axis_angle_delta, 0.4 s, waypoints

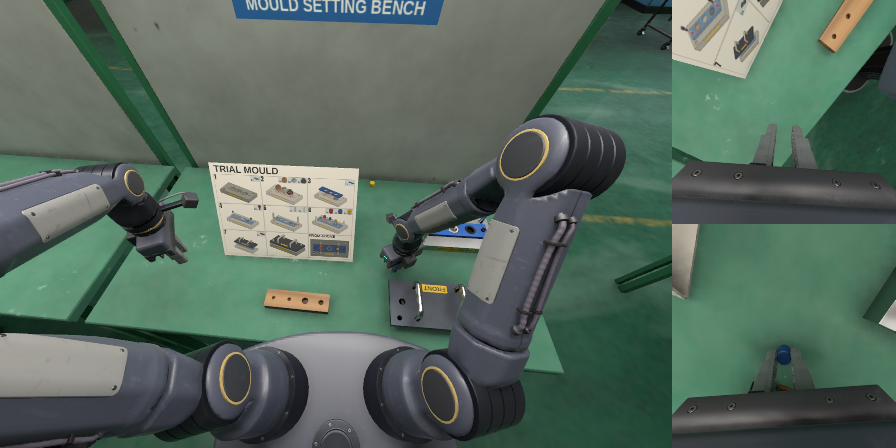R 385 -185 25, -1 0 -100, 41 -91 -1, 17. L 324 360 221, 0 0 -100, -92 -38 0, 18. Base. Head 0 54. Camera 45 1 731, 58 0 -81, 0 -100 0

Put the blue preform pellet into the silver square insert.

right position: 5.6 -9.9 8.2; rotation: 0.00 -0.06 -1.00 7.1; gripper: 0.0
left position: 0.0 0.0 0.0
base: 0.0 0.0 0.0
head: -0.1 -0.2
